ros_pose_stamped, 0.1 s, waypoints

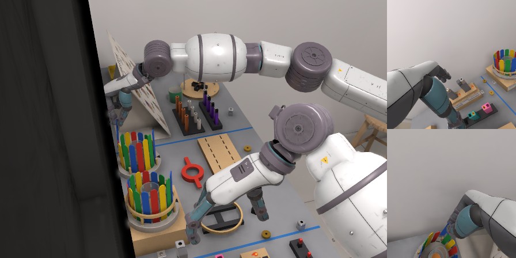R 1013 -658 186, 16 12 -98, 82 -57 6, 0, tips 21 46 153, 25 62 154, 9 55 78. L 858 -55 331, 0 0 -100, -100 0 0, 119, tips 22 14 152, 30 -130 154, 6 -130 154. Base. Camera 1068 452 975, -21 -77 -61, -96 27 -1
right_pose: {position: {x: 1.0132, y: -0.6580, z: 0.1857}, orientation: {x: -0.880, y: -0.465, z: -0.097, w: 0.015}}
right_gripper: {position: 0.0000}
right_thumb: {thumb_x: 0.0212, thumb_y: 0.0456, thumb_z: 0.1532}
right_index: {index_x: 0.0255, index_y: 0.0620, index_z: 0.1543}
right_middle: {middle_x: 0.0089, middle_y: 0.0554, middle_z: 0.0782}
left_pose: {position: {x: 0.8576, y: -0.0549, z: 0.3311}, orientation: {x: -0.707, y: 0.707, z: 0.000, w: 0.000}}
left_gripper: {position: 0.1190}
left_thumb: {thumb_x: 0.0215, thumb_y: 0.0136, thumb_z: 0.1519}
left_index: {index_x: 0.0299, index_y: -0.1296, index_z: 0.1536}
left_middle: {middle_x: 0.0058, middle_y: -0.1301, middle_z: 0.1545}
base: {forward: 0.0000, left: 0.0000, turn_left: 0.000}

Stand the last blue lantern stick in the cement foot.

right_pose: {position: {x: 1.0136, y: -0.6576, z: 0.1563}, orientation: {x: -0.880, y: -0.465, z: -0.098, w: 0.015}}
right_gripper: {position: 0.0005}
right_thumb: {thumb_x: 0.0239, thumb_y: 0.0584, thumb_z: 0.1493}
right_index: {index_x: 0.0265, index_y: 0.0554, index_z: 0.1520}
right_middle: {middle_x: 0.0089, middle_y: 0.0554, middle_z: 0.0781}
left_pose: {position: {x: 0.8583, y: -0.0539, z: 0.3304}, orientation: {x: -0.708, y: 0.707, z: 0.000, w: 0.000}}
base: {forward: 0.0001, left: -0.0001, turn_left: 0.001}
